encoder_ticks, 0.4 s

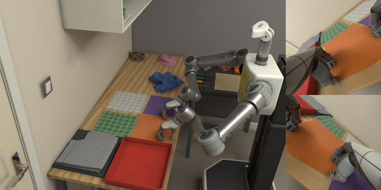R joints 64 36 -91 120 24 -86 106, 553 -18 16, 0 0 -100, 100 0 0, 35, tips 14 26 134, 25 76 135, 6 76 135, -11 77 131. L joints 51 59 -82 127 20 -74 94, 559 186 16, 0 0 -100, -100 -1 0, 35, tips 14 -25 134, 25 -76 135, 6 -76 135, -11 -77 131. Torso joints 678. Base. Camera 493 1594 1195, 13 -84 -53, -99 -15 0
2777,2456,1016,3415,2325,1066,3256,35,14,26,134,25,76,135,6,76,135,-11,77,131,2634,2718,1111,3498,2275,1204,3113,35,14,-25,134,25,-76,135,6,-76,135,-11,-77,131,678,0,0,2048

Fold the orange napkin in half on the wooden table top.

2776,2456,1015,3414,2323,1067,3256,27,15,30,134,25,73,135,6,72,135,-11,72,131,2633,2717,1111,3496,2275,1205,3113,27,15,-30,134,25,-72,135,6,-72,135,-11,-72,131,678,0,0,2048
